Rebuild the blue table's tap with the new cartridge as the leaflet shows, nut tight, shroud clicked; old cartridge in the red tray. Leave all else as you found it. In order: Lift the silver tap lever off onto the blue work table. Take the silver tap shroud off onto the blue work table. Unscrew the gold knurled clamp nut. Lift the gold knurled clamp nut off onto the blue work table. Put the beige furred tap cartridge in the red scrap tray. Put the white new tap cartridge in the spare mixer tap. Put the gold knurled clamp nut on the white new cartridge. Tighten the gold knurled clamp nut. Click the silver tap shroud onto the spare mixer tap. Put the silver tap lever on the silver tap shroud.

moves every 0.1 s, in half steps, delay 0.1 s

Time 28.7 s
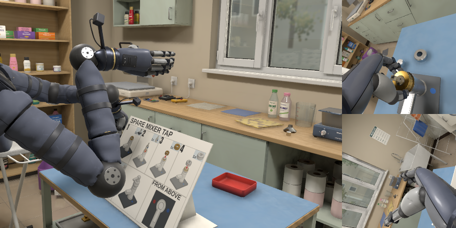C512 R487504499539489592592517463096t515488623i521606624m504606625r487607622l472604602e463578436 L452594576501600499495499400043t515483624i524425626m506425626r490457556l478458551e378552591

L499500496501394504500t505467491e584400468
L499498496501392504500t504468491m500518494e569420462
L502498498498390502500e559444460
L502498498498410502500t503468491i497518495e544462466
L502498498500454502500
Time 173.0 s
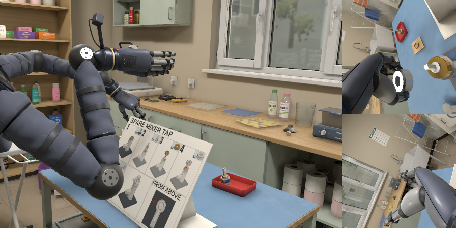C512 R487504497540489591591517462096t515488623i521606624m504606625r487607622l472604602e462579435 L462577588526587541415500553051t515486624i524420625m506420625r490458556l478458551e356520603

L454490446
L464506457i498519497
L476518473
L488522486498500500500
L495514495t503465491i498518497m499517496
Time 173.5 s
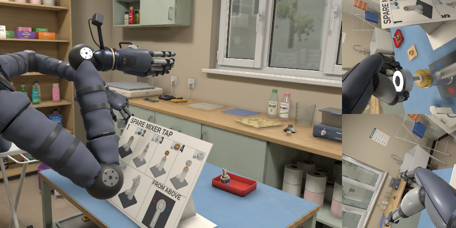C512 R487504497540489591591517462096t515488623i521606624m504606625r487607622l472604602e462579435 L452577576525588541415500553051t515486624i524420625m507420625r490457556l478458551e349520604

Lt503466491i498517497m499516496
Lt503467492
hold
L500504498
L502516498499500504500
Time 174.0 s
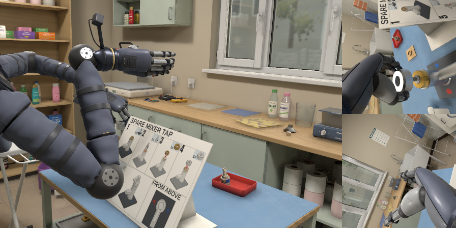C512 R487504497540489591591517462096t515488623i521606624m504606625r487607622l472604602e462579435 L452579576525588541415500553051t515486624i523420625m506420625r490457556l478458551e349521604

L502528498497500505500
L502534500
L500538500
L500540500
L500540500
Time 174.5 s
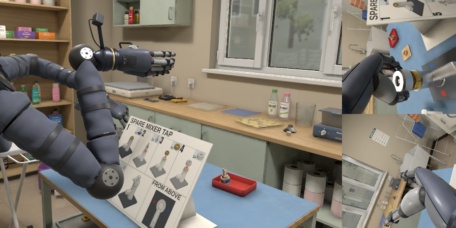C512 R487504497540489591591517462096t515488623i521606624m504606625r487607622l472604602e462579435 L452587576523589539415499553051t515486624i523420625m506420625r490457556l478458551e351524604

L500536500e510510499
L498528498
L500512500500500500500
L500504500
hold
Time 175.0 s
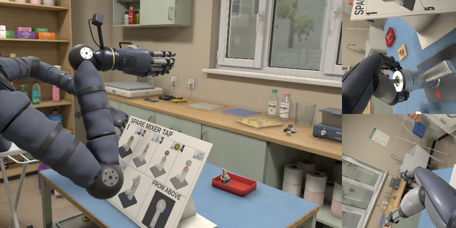C512 R487504497540489591591517462096t515488623i521606624m504606625r487607622l472604602e462579435 L452594576524589539415499553051t515486624i523420625m505420625r490457556l478458551e352527604

hold
L500508500
L500516500
L500520500
L500526500
L500530502
L498534502
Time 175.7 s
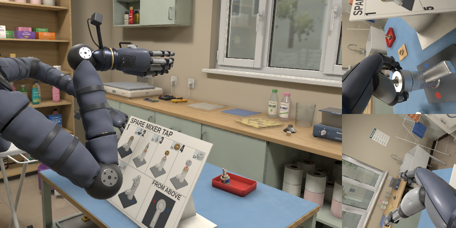C512 R487504497540489591591517462096t515488623i521606624m504606625r487607622l472604602e462579435 L452594575525588540415500553051t513487624i523421625m505421625r490457556l478458551e352528604

L501534504
L501532504t506465492
L499522504
L499510504
L501500504
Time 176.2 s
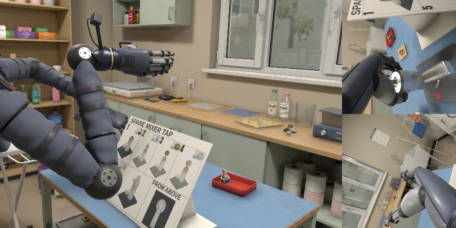C512 R487504497540489591591517462096t515488623i521606624m504606625r487607622l472604602e462579435 L452595575525588540415500553051t511487624i522422625m505421624r490457556l478458551e352528604

L500494502
L500494502
hold
Lt503466492
L500496500
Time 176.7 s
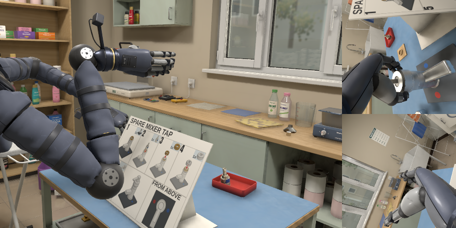C512 R488504497540489591591517462096t515488623i521606624m504606625r487607622l472604602e462579435 L452594576523589539415499553051t514487624i523421625m506421625r490457556l478458551e352527604

Lt501474495i499512498m500512497
Lt500491499i500504499m500504499
Lt500501500i500499500m500499500
Lt500502500i500498500m500498500
Lt500503500i499497500m500497500
Lt500504500i499496500m500496500
Lt500511499i500489500m500489500r500502504l501502503
Lt501508500i500492500m500492500l500501502
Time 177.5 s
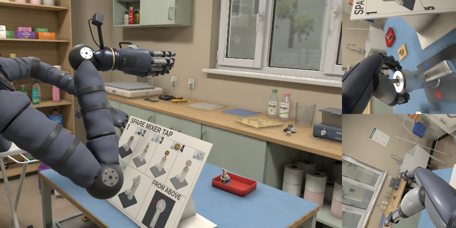C512 R487504497540489591591517462096t515488623i521606624m504606625r487607622l472604602e462579435 L452594576524589539415499553060t514491624i523416625m506416625r490457556l478458551e352527604

Lt501505500r500502507l501502505
Lr500500504l500501503
Lt500499500r500500503
Lr500500502l500500502
Lr500500502
Lr500500502
L500494498r500500502l500500502
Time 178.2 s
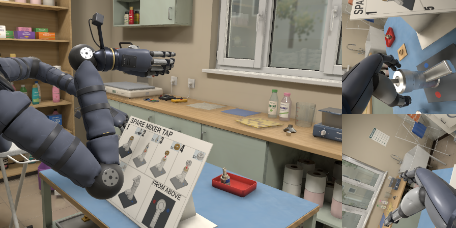C512 R487504497540489591591517462096t515488623i521606624m504606625r487607622l472604602e462579435 L452594576523589539415499553074t515498624i523409625m506409625r490459564l478460557e352527604

L497474494
L493452491r500501501
L488440489
L485440492500502500500
L472444504500506500500e465472499
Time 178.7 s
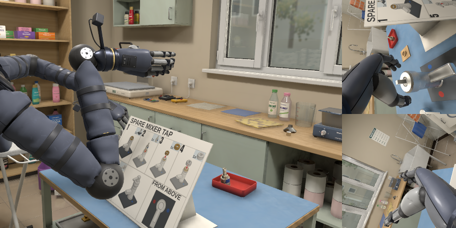C512 R487504497540489591591517462096t515488623i521606624m504606625r487607622l472604602e462579435 L450585574524589539415499553074t515498624i523409625m506409625r490460566l478460559e350524604

L460448520500506500500
L450458533500508500500
L449472543500508500500
L459498552500508500500
L473524556500508500500
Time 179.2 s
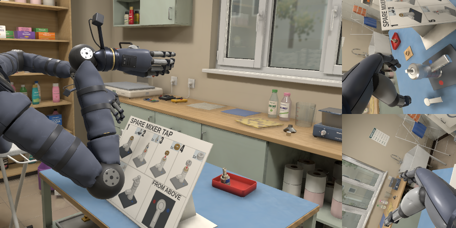C512 R487504497540489591591517462096t515488623i521606624m504606625r487607622l472604602e462579435 L440573580526589538419499558074t515498624i523409625m506409625r490460566l478460559e334520603

L490552560500508500500
L502572560500510500500
L512586557500512500500e519510503
L519592552500512500500
L524586543502510500500
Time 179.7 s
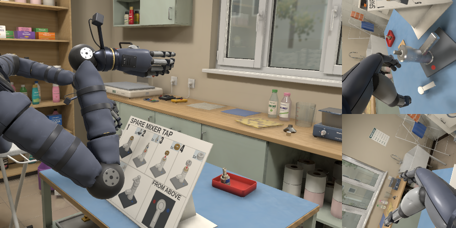C512 R487504497540489591591517462096t515488623i521606624m504606625r487607622l472604602e462579435 L438588595530589535424500565074t515498624i523409625m506409625r490460566l478460559e330524603

L525580535502510500500
L524566527502510498500
L519556522500508498500
L517544518
L512534512502504500500
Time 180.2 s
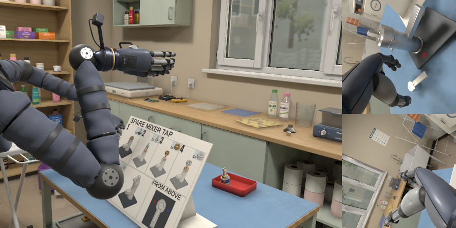C512 R488504497540489591591517462096t515488623i521606624m504606625r487607622l472604602e462579435 L444608604533589532430500572074t515498624i523409625m506409625r490460566l478460559e341532604

L507518507
hold
hold
hold
hold
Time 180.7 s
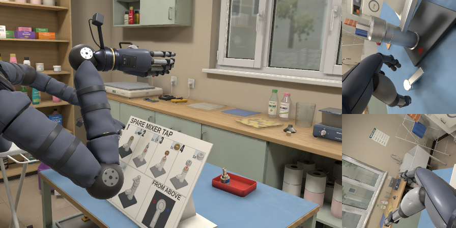C512 R487504497540489591591517462096t515488623i521606624m504606625r487607622l472604602e462579435 L446612606534588532432500573074t515498624i523409625m506409625r490460566l478460559e344535603

L505516507500502500500t500495500i500506500m500504500
L510534515498504500500t500494500m500505500
L514542516m500505500
L514540514t500491500i500505500m500504500l501500500
L514534510t500499500i500501500m501500500
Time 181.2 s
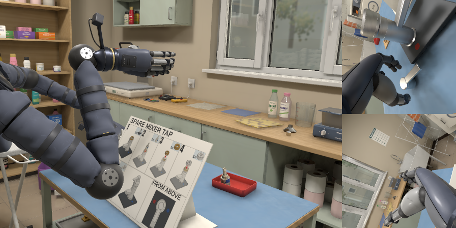C512 R487504497540489591591517462096t515488623i521606624m504606625r487607622l472604602e462579435 L448618609534589531433500574064t515493624i523414625m506414625r490460566l478460559e347540603

L509526509m501500500l501501501e518514496
L505514505
hold
hold
Lm499500500
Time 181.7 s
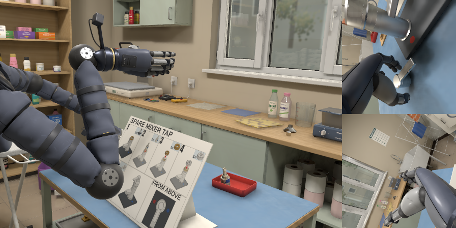C512 R487504497540489591591517462096t515488623i521606624m504606625r487607622l472604602e462579435 L450624611534589531433500574061t515491624i523416625m507415625r490460566l479461560e351543602

hold
hold
hold
L502498500
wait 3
Lt500491500i500509500m500508500
Lt500487500i500512500m500512500
Li500512500m500512500
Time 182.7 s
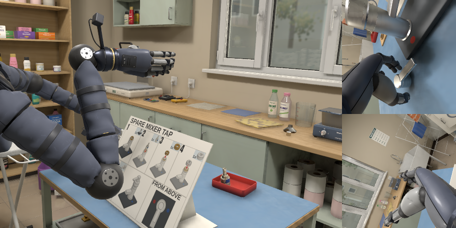C512 R487504497540489591591517462096t515488623i521606624m504606625r487607622l472604602e462579435 L450624611534589531433500574054t515488624i523420625m506418625r490460566l479461560e351543602

Lt500490500i500511500m500512500
L500500500t500491500i500504500m500510500
Li500504500m500505500
Lt500501500i501500500m501500500
Lt501486496i499508498m500507497r500500499l500499498
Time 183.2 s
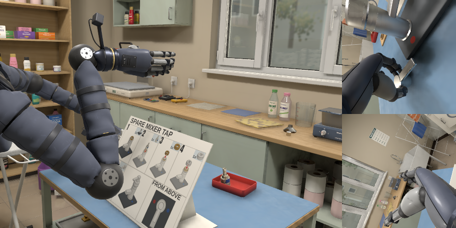C512 R487504497540489591591517462096t515488623i521606624m504606625r487607622l472604602e462579435 L450624611534589531433500574030t515476625i523431625m506431626r490460566l479461560e351543602

Lt503470489i498515496m500515494r500500497l500500497
Lt505462483i497519493m499520491
L500486500t503470489i498515496m499516494r500500497l501500497
L500462500t502475492i499514497r500500497
L501436494t502476493i499513497m500515495l501499497
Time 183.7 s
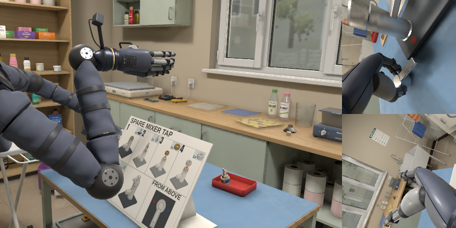C512 R487504497540489591591517462096t515488623i521606624m504606625r487607622l472604602e462579435 L450622611534589531433500574026t515473624i523433625m506432625r490460562l479461556e350543602

L500418484500502500500t502478493i499512497m500513495r500500497
L500406474t502479494i498510497m500512496l500500498e483444508
L501402462500502500500t501481494i498508497m499510496r500499497l500500498
L503404449500502500500l500500498
L502408439500502500500t501483495i499508498l500499498
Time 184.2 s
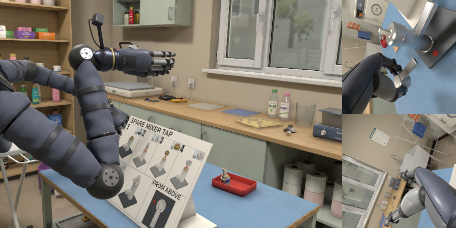C512 R487504497540489591591517462096t515488623i521606624m504606625r487607622l472604602e462579435 L450599604535588531434500575026t515474624i524434625m506432625r491460558l479460553e346531604

L503414435500502500500t501481494i499509498m500511496r499499498
L503422433t502476492i499511497m500513495l500499499e496460499
L503432433500502500500t502475492r499499499l500499499
L503444435t502474492i498513497m500514495r500498499
L502460441498502502500t502475492
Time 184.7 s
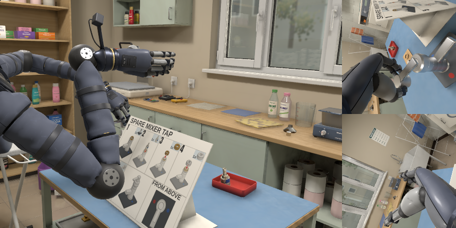C512 R487504497540489591591517462096t515488623i521606624m504606625r487607622l472604602e462579435 L451577586536588531435500576026t515474624i524434625m505433625r490459556l478459551e343520604

L503478447
L502498459t501477493i498511496m500513495
L501518478t501480494i499509497m500511496
L499522492t501482495i499508497m500510496
L500512498500502498500t501483496m500510497
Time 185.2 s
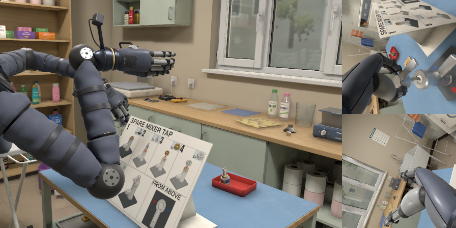C512 R488504497540489591591517462096t515488623i521606624m504606625r487607622l472604602e462579435 L452576576535589530436500576026t515475624i524434625m506433625r490457556l478459551e346518603

Li499507498
Lt501482495
hold
L500502500499500504500
L500506498495502509500
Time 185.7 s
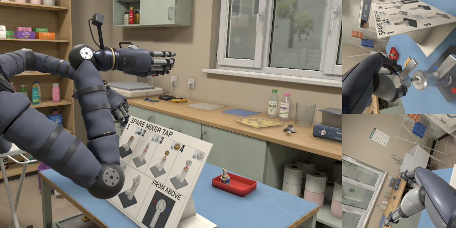C512 R487504497540489591591517462096t515488623i521606624m504606625r487607622l472604602e463579435 L452577576536588530436500577026t515475624i524435625m506433626r490457556l478459551e346519604

L500508498493504509500
L500510498495504507500
L500510500497504505500t501481495i498508498m500511496
L500510500
L500510500
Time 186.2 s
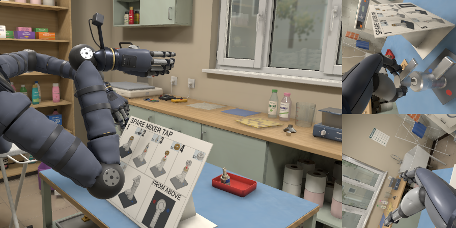C512 R487504497540489591591517462096t515488623i521606624m504606625r487607622l472604602e463579435 L452580575531592525439500579026t515475624i524434625m506433626r490457556l478459551e349520604

L500512498
L500512498
L500510500
L500510500
L500510500e506494499
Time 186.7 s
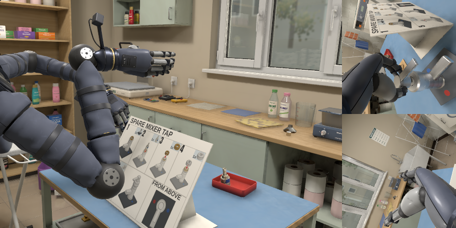C512 R487504497540489591591517462096t515488623i521606624m504606625r487607622l472604602e463579435 L451583576531592525439500579026t515475624i524434625m506433626r490457556l478459551e349521604

L500512498t502482495m500510496e506494499
L500510498e506500499
L500512498e502504500
L500508500e504502499
Lt501480495e504502499
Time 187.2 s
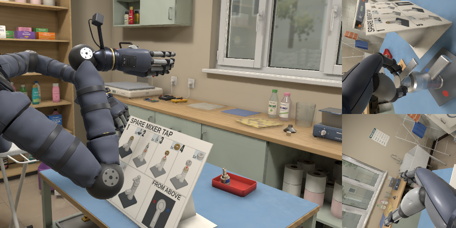C512 R487504497540489591591517462096t515488623i521606624m504606625r487607622l472604602e462579435 L452585575531592525439500579027t515476624i523435625m506433625r490457556l478459551e350520604

Lt501479494m500510496
Li499509498m500511496
hold
L500500500
hold
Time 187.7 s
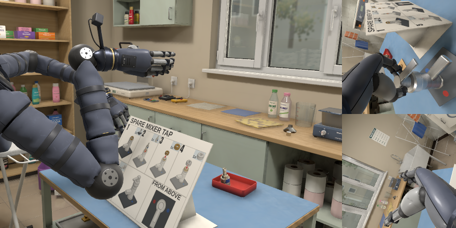C512 R487504497540489591591517462096t515488623i521606624m504606625r487607622l472604602e462579435 L451585575531592525439500579026t515475624i524435625m506433625r490457556l478459551e350520604

hold
hold
L500500500
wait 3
Lt501484496i499506498m500508497
L500502500t500495499i500502499m500503499
L500506500t500501500i500499500m500499500
Lt500502500i500498500m500498500
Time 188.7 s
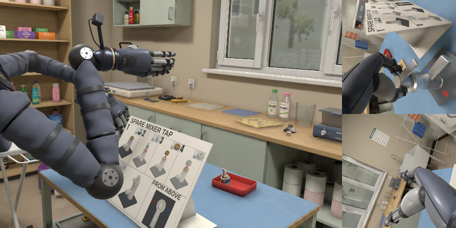C512 R487504497540489591591517462096t515488623i521606624m504606625r487607622l472604602e462579435 L451585575531592525439500579028t515476624i524435625m506433625r490457556l478459551e350520604

Lt500503500i500496500m500497500
Lt500504500i500495500m500496500
Lt500511500i500486500m500488500r500502504l500500503
Lt500518500i500480500m500481500r500501504l500501503
Lt500517500i500480500m500481500r500502507l501502506
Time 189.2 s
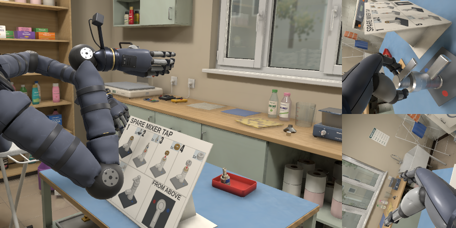C512 R487504497540489591591517462096t515488623i521606624m504606625r487607622l472604602e462579435 L451586576531592525439500579045t515484624i524424626m506424626r490458558l478459552e350521604

Ll500501503
Lr500500504
Lr500500502l500500502
Lr500500502
hold
Lr500500502l500500502
hold
L500496500
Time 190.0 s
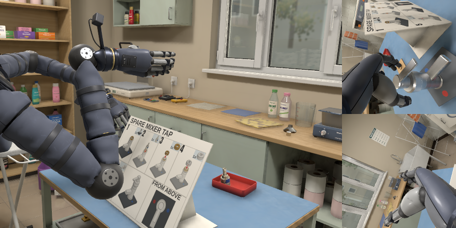C512 R487504497540489591591517462096t515488623i521606624m504606625r487607622l472604602e462579435 L451586575531592525439500579076t515499624i524408625m506408625r490459565l478460558e350521604

L495480497l501501501
L493462495
L491444493
L489432491
L488426489
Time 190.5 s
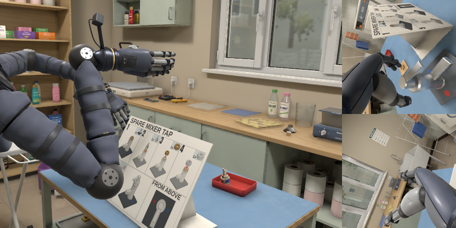C512 R487504497540489591591517462096t515488623i521606624m504606625r487607622l472604602e462579435 L450579575531592525439500579076t515499624i524408625m506408625r490459566l479461560e348519604

L488424489e489468495
L489430491e489470495
L489438491
L491448493
L493458495
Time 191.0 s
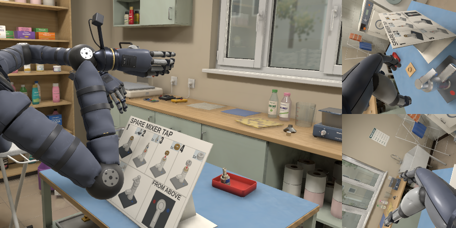C512 R487504497540489591591517462096t515488623i521606624m504606625r487607622l472604602e462579435 L447560572531592525439500579076t515499624i524408625m506408625r490459566l479461560e344512603

L497476496
L500492498
hold
hold
hold
hold
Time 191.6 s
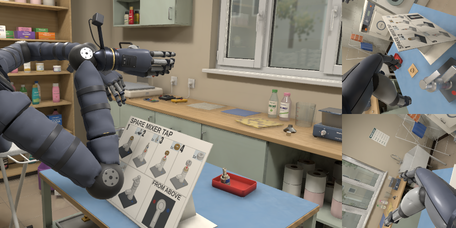C512 R487504497540489591591517462096t515488623i521606624m504606625r487607622l472604602e462579435 L446554571531592525439500579076t515499624i524408625m506408625r490459566l479461560e343511603

L500502500
hold
hold
hold
hold
hold
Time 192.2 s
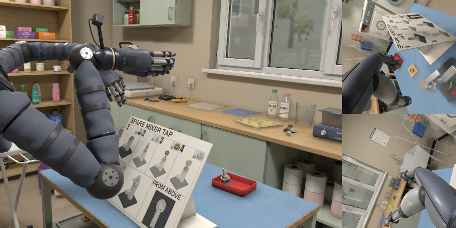C512 R487504497540489591591517462096t515488623i521606624m504606625r487607622l472604602e462579435 L446554571531592525439500579076t515499624i524408625m506408625r490459566l479461560e343511603

hold
hold
hold
hold
hold
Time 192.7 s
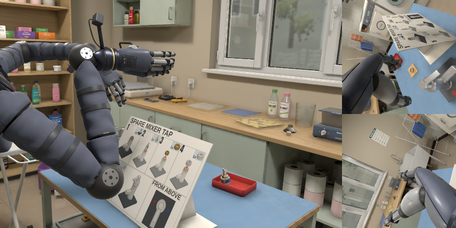C512 R487504497540489591591517462096t515488623i521606624m504606625r487607622l472604602e462579435 L446554571531592525439500579076t515499624i524408625m506408625r490459566l479461560e343511603

done
